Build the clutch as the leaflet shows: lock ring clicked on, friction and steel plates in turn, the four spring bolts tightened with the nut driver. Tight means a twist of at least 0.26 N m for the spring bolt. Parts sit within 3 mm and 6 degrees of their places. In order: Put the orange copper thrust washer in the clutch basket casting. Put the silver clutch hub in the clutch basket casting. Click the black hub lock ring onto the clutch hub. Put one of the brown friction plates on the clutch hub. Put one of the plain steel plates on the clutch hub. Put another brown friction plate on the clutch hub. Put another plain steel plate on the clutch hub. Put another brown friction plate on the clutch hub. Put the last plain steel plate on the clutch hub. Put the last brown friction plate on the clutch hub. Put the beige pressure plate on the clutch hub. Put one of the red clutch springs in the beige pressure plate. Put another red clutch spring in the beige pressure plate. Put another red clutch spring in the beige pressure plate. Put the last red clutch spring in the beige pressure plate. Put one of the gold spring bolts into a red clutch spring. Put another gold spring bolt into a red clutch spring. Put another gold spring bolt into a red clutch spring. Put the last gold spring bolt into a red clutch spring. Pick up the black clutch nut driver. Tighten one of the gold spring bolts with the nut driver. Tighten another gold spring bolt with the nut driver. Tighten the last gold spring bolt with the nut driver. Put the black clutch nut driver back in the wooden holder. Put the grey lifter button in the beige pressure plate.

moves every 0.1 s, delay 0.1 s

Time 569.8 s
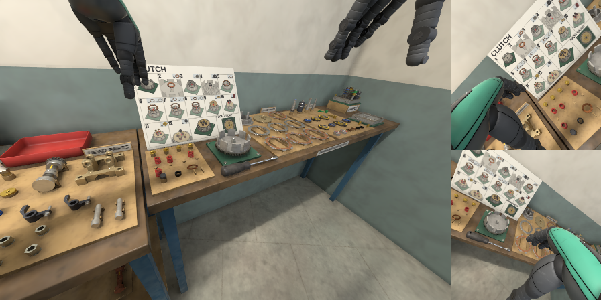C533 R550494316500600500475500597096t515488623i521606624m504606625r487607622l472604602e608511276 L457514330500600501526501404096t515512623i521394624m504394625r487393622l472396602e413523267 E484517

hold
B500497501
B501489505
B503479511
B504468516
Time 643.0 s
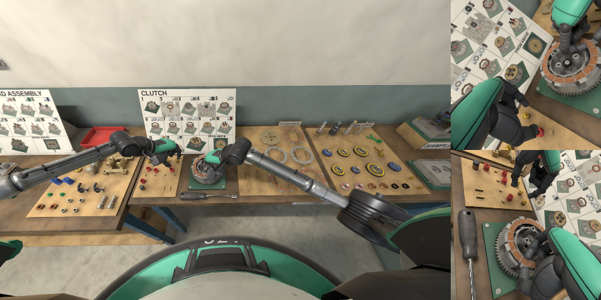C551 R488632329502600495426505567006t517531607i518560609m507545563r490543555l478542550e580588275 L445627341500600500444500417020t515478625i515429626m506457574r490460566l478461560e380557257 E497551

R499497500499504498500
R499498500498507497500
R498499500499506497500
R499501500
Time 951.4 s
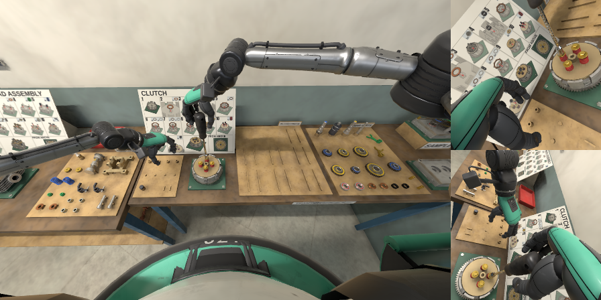C551 R478578343501600501404501529046t515516624i521578626m504577626r488578622l472580609e580524306 L439619341500600500445500417060t515491624i523416626m506416625r490459566l479461559e377545256 E497551

R500500500499451501500
R501501500498445500500
R500500500499441500500
R499499499499440500500t500504501i500496500m500497500r500497500l500495500e438496508
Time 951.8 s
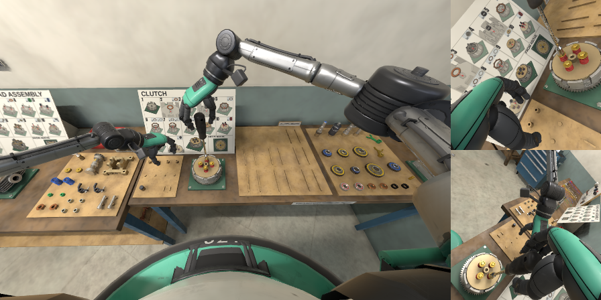C551 R479578343500600501410501456046t515516624i521578626m504577626r488578622l472580609e570537309 L439619341500600500445500417060t515491624i523416626m506416625r490459566l479461559e376545257 E497551

R499499500499440500500t501505500i500497500m500498500r500494500
R500498500499444499500t501514498i500492499m501496499r500493500l500494500e427482497
R500497499499464499500t500504500i500495500m500496500r500497500l500496500
R500497500500486499500t500503500i500494500m500495500r500495500l500494500
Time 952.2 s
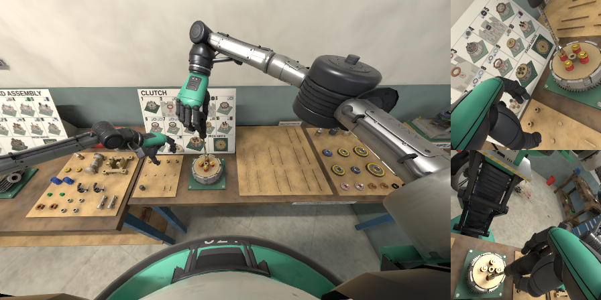C551 R479578343499600500471500404034t516525624i521572625m504574625r488572622l472574609e543533310 L439618341500600499445500417060t515491624i523416626m506416625r490459566l479461559e377545256 E497551

Rt500501501i500495500m500496500r500495500l500494500
R502499500500504499500t500503500i500495500m500495500r500495500
R501500500500525499500t500499500m500495500r500496500e534501504
R500501499501547499500t500502500i500498500m500499500r500497500l501498500
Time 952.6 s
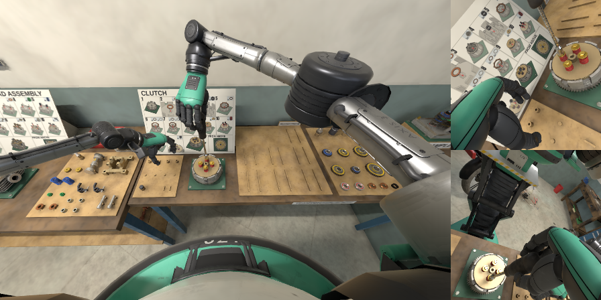C551 R479578343500600500470500405029t515525625i521567626m504569626r488567622l472568609e539532309 L439619341500600499445500417060t515491624i523416626m506416625r490459566l479461559e376545256 E497551

R501501499501559500500t502517496i500492498m500497499r500496500l501497500
R501501498500561501500t503532489i500486495m500495497e568500496
R500501498500560501500t504536486i499482494m501492497
R499501499500558501500t504530489i499483494e547481489
